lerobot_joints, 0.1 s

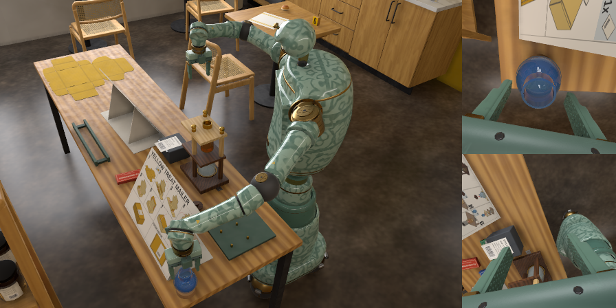R joints 99 57 -80 102 -131 127 66, 469 -306 348, 0 0 -100, -91 -42 0, 79. L joints 74 61 -86 45 118 -86 -60, 472 610 116, -1 1 -100, -93 -37 1, 76. Torso joints 360. Base. Camera 371 1374 1292, -3 -76 -65, -100 1 4
{"right_j1.pos": 98.8, "right_j2.pos": 56.9, "right_j3.pos": -79.9, "right_j4.pos": 102.1, "right_j5.pos": -131.1, "right_j6.pos": 127.2, "right_j7.pos": 65.9, "right_grip.pos": 72, "left_j1.pos": 73.7, "left_j2.pos": 60.9, "left_j3.pos": -86.1, "left_j4.pos": 44.7, "left_j5.pos": 117.9, "left_j6.pos": -85.6, "left_j7.pos": -60.1, "left_grip.pos": 69, "t1.pos": 360.3, "forward.pos": 0.0, "left.pos": 0.0, "turn_left.pos": 0.0}

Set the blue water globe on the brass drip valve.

{"right_j1.pos": 98.8, "right_j2.pos": 57.0, "right_j3.pos": -79.9, "right_j4.pos": 102.1, "right_j5.pos": -131.1, "right_j6.pos": 127.2, "right_j7.pos": 65.9, "right_grip.pos": 72, "left_j1.pos": 71.9, "left_j2.pos": 59.6, "left_j3.pos": -85.8, "left_j4.pos": 42.7, "left_j5.pos": 117.5, "left_j6.pos": -83.6, "left_j7.pos": -61.8, "left_grip.pos": 69, "t1.pos": 360.3, "forward.pos": -0.1, "left.pos": 0.0, "turn_left.pos": 0.0}
